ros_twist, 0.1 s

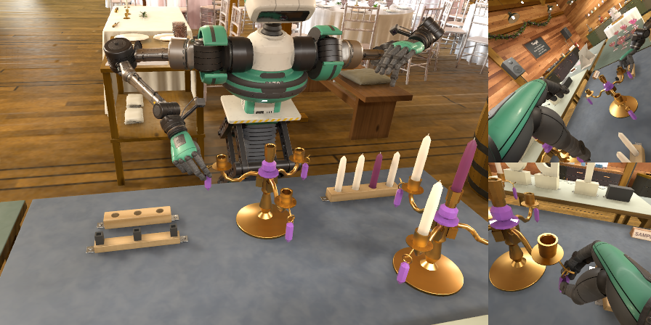R 411 -277 129, 17 50 -85, 98 -14 11, 9, tips 15 34 124, 24 58 125, 7 58 125, -10 43 56, -22 42 51. L 382 263 392, 25 -44 -87, -43 75 -50, 96, tips 15 12 123, 21 -106 124, 4 -106 125, -13 -107 122, -28 -104 102. Base. Camera 1386 -409 716, -85 21 -49, 22 97 4

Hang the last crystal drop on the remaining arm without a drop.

right_twist: {linear: {x: 0.000, y: 0.000, z: 0.000}, angular: {x: 0.00, y: 0.00, z: 0.00}}
right_gripper: {position: 0.000}
right_thumb: {thumb_x: -0.010, thumb_y: -0.060, thumb_z: 0.010}
right_index: {index_x: 0.010, index_y: 0.040, index_z: 0.010}
right_middle: {middle_x: 0.010, middle_y: 0.040, middle_z: 0.020}
right_ring: {ring_x: 0.000, ring_y: 0.000, ring_z: 0.000}
right_little: {little_x: 0.000, little_y: 0.000, little_z: 0.000}
left_twist: {linear: {x: 0.000, y: 0.000, z: 0.000}, angular: {x: 0.00, y: 0.00, z: 0.00}}
left_gripper: {position: 0.096}
left_thumb: {thumb_x: 0.000, thumb_y: 0.000, thumb_z: 0.000}
left_index: {index_x: 0.000, index_y: 0.000, index_z: 0.000}
left_middle: {middle_x: 0.000, middle_y: 0.000, middle_z: 0.000}
left_ring: {ring_x: 0.000, ring_y: 0.000, ring_z: 0.000}
left_little: {little_x: 0.000, little_y: 0.000, little_z: 0.000}
cmd_vel: {linear: {x: 0.000, y: 0.000}, angular: {z: 0.00}}
